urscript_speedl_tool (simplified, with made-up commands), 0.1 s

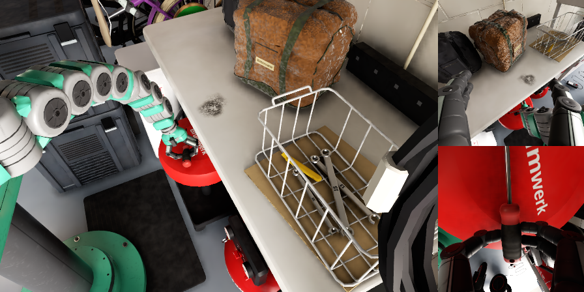R -171 895 716, 30 95 -8, 95 -29 11, 25, tips 0 -21 129, 12 20 130, -12 22 130. L -209 315 789, 82 57 -8, -19 13 -97, 126, tips 0 75 145, 12 -74 147, -12 -74 147. Camera 1385, -4 76 65, 100 5 0

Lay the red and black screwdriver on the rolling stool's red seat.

right: speedl(in_tool([0.000, 0.000, 0.000, 0.00, 0.00, 0.00]), a=5)
right: rq_move(233)
right: set_thumb([0.000, 0.000, 0.000])
right: set_index([0.000, 0.000, 0.000])
right: set_middle([0.000, 0.000, 0.000])
left: speedl(in_tool([0.000, 0.000, 0.000, 0.00, 0.00, 0.00]), a=5)
left: rq_move(0)
left: set_thumb([0.000, 0.000, 0.000])
left: set_index([0.000, 0.000, 0.000])
left: set_middle([0.000, 0.000, 0.000])
